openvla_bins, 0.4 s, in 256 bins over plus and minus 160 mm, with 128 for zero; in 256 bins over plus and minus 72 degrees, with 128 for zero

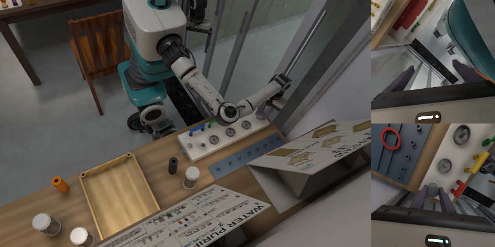R 393 -45 1343, -9 52 85, -74 -60 29, 38. L 37 -397 1352, -8 52 85, -99 -16 0, 128. Base. Camera 1164, 9 -52 -85

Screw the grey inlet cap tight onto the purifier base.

128 128 128 121 169 195 0 128 128 128 128 128 128 255 128 128 128
